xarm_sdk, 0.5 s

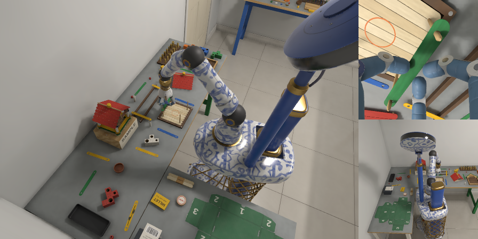R 451 -219 82, 1 1 -100, 97 -24 1, 16, tips 0 -20 133, 11 8 132, -12 8 132. Base. Camera 221 702 1183, 9 -59 -80, -98 -18 3
arm.set_servo_cartesian([451.3, -218.6, 82.3, 179.4, -0.5, 76.2])
arm.set_gripper_position(98)
arm.move_thumb(0.0, -20.1, 133.2)
arm.move_index(11.2, 8.4, 131.7)
arm.move_middle(-12.0, 8.4, 131.8)
base.move(0.0, 0.0, 0.0)

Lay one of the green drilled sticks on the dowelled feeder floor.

arm.set_servo_cartesian([451.3, -218.4, 29.3, 179.3, -0.5, 76.2])
arm.set_gripper_position(9)
arm.move_thumb(0.0, -16.6, 131.5)
arm.move_index(10.7, 6.2, 130.8)
arm.move_middle(-11.2, 5.7, 131.0)
